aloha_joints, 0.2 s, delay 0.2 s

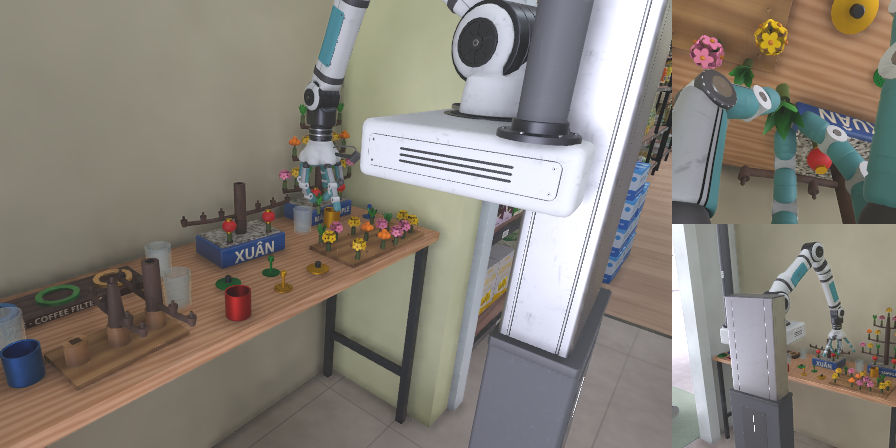R joints 16 43 112 -1 25 -62, 519 -135 166, 0 -1 -100, 68 73 -1, 22, tips 0 -19 144, 99 -32 140, 12 15 145, -10 16 144, -99 -32 140. Torso joints 848. Base. Camera -183 727 500, 56 -75 -34, -79 -61 5
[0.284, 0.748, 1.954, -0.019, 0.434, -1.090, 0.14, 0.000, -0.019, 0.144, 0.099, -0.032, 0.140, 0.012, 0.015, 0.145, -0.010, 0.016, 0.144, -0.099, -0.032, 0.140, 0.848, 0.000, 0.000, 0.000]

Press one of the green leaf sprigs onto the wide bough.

[0.107, 0.704, 1.838, 0.002, 0.600, -0.505, 0.04, 0.000, 0.006, 0.126, 0.097, -0.031, 0.142, -0.004, -0.006, 0.129, 0.002, -0.004, 0.130, -0.090, -0.029, 0.145, 0.848, 0.000, 0.000, 0.000]
